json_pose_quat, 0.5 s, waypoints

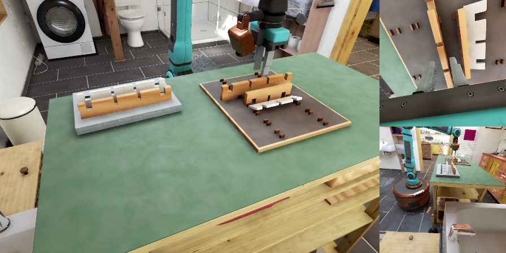R 589 289 956, 0 0 -100, 91 42 0, 28. Base. Camera 1261 112 1253, -79 -4 -62, -5 100 0
{"arm": {"position": [0.589, 0.289, 0.956], "rotation": [0.001, -0.540, -0.841, 0.001], "gripper": 0.028}, "base": [0.000, 0.000, 0.000]}

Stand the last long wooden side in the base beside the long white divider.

{"arm": {"position": [0.590, 0.288, 0.917]}}
